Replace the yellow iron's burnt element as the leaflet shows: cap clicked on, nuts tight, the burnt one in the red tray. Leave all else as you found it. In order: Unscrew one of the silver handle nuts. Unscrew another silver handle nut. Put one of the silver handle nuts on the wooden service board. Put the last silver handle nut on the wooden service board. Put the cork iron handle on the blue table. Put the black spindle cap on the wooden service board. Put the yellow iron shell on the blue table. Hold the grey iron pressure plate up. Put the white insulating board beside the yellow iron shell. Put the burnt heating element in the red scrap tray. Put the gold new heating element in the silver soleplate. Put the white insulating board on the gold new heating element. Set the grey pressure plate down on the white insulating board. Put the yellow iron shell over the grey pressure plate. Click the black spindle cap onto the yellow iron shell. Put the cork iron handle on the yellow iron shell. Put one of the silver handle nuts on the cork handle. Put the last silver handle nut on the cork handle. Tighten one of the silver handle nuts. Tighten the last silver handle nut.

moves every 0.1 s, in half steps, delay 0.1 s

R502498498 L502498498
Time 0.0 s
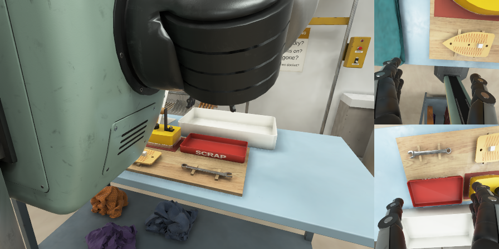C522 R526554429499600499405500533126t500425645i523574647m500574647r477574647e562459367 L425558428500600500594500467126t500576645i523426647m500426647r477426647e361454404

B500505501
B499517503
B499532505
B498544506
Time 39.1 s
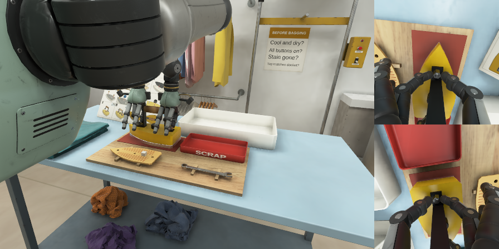C522 R489585459499600499462498408014t500483644i523586641m500515647r477589640e518486396 L455584471501600500530500596014t500517645i523412640m500486646r477412640e394485435

Rt500501500 Li500499499m500499500r500498499
Lt500500501i500492495m500499501r500493495
R500498496500526500500t500501502i500517488m500498501r500513489 L498498496500524500500t500498501i500485489m500501501r500487490
R500498496500570500500t500502501m500497501 L498498496500570500500t500497501m500503501r500489491
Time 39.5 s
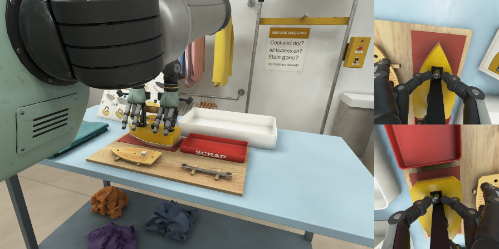C522 R489585459499600499462498408015t500483644i523586641m500515646r477589640e518486396 L455584471501600500530499595016t500518644i523411639m500484646r477408638e393485435

R499498498500580500500t500503501m500496501 L498498496500580500500t500495500m500504500
R499498498499554498500t500502500m500495500e493506504 L498498496500554500500t500495500m500505500
R499498498500506500500m500497499 L499498498500508500500t500500499m500505500
R498498496500460500500t500504498i500498502m500492496r500499502 L499498498500462500500t500497499m500504499
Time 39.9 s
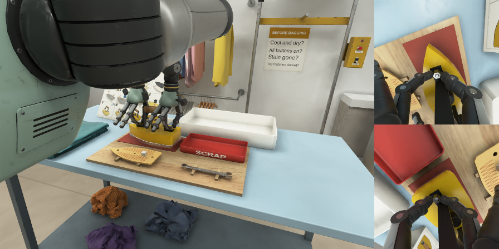C522 R489585459499600499427498432012t500484645i523601630m500514647r477601630e519489396 L455584471501600500567499575012t500516645i523398630m500486647r477398630e394482434

R501498497500430500500t500508497i500495504m500487494r500496503 L499500498500428500500t500494497i500502502m500509496r500502502
R499498498500414500500t500509496i500494505m500486494r500494505 L499500498500414500500t500489496i500506505m500514493r500506505e500520504
R499498498500404500500t500510496i500494505m500486494r500494505 L499498498500404500500i500508506r500508507
R499496498501396502500i500494505r500494505e481474503 L499498498500396500500i500507506m500514494r500507506
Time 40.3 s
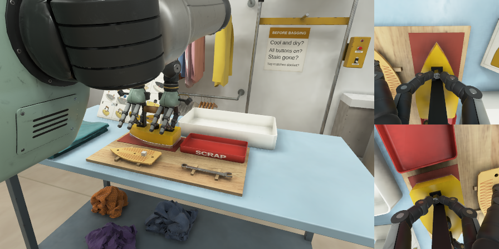C522 R489585459499600498461498408009t500485644i523598632m500512646r477599632e518486396 L455584471501600500531500595009t500515645i523399631m500488646r477399631e393485435

R499496498501414502500i500493505r500493505 L499498498499414498500i500506505r500506505
R499496498502458499500i500493505r500493505 L498498496499458498500i500507504r500506504
R499498498502490499500i500493504r500493504 L498498496500488500500r500505504
Ri500493504r500493504
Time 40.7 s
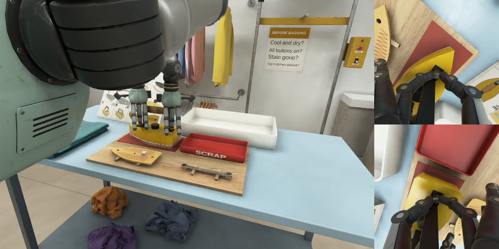C522 R489585459499600499516499401008t500486644i523591638m500512646r477592638e516481396 L455584471502600500475500597008t500514645i523407638m500488646r477408638e392489436

Rt500508497i500493504r500493504 Lr500504503
R499496498500508500500t500504498i500499501m500493497r500499501 L498498496500510500500t500495498i500497498m500507497r500502501
R499496498500524500500t500500499i500504498m500499500r500504498 L499498498500524500500t500499500m500500501r500499499
R499498498500550500500t500499500m500501500 L499498498500550500500t500501500i500496498m500499500
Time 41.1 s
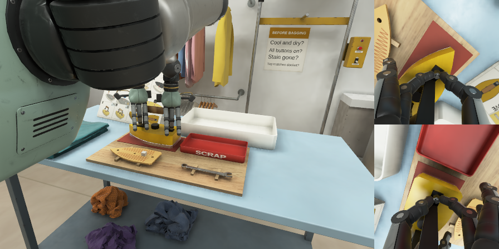C522 R489585459499600499516499401008t500486644i523584642m500512646r477585642e516481396 L455584471502600500475500597008t500514645i523416643m500488646r477411640e392489436

R498498496500584500500t500499500 L498498496503584501500t500501500
R500498496500580500500t500499500m500500499 L498498496502580499500t500501500m500500499
R501498497500542500500t500498500m500501499 L499498498500542500500t500501500i500498498m500499500r500493495
Rt500497500m500502499 Lt500503500m500497500
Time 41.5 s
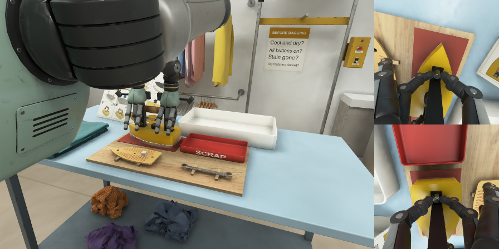C522 R489585459499600499466499406012t500484644i523589640m500514647r477589639e518485396 L455584471502600500525499597012t500516645i523413641m500486647r477414642e393486435

Lt500503499i500499500r500493495
Rt500499500m500501500 Li500501501r500496497
Ri500504497r500504497 Lt500501500i500497498r500496497
R498498496500508500500t500500501i500514489m500500501r500513490 L499498498500508500500t500499500i500485489m500502500r500486489
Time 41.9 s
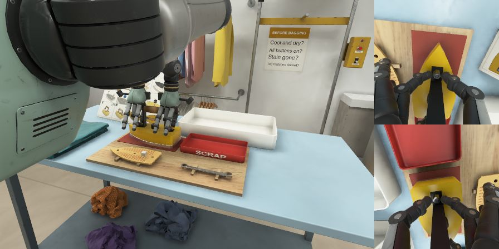C522 R489585459499600499462498408016t500482644i523589640m500516646r477589639e518485396 L455584471501600500530500595017t500519645i523412640m500484647r477412641e393486435

R498498496500546500500t500504501i500513490m500497501 L498498496502546499500t500496501m500505500r500485488
R499500498499582498500m500496500 L498498496502582499500t500496500
R501500497499570498500t500505500m500495500 L496498497501570502500t500496500m500505500
R498498496500532500500m500494500 L499498498500532500500t500499500m500501500
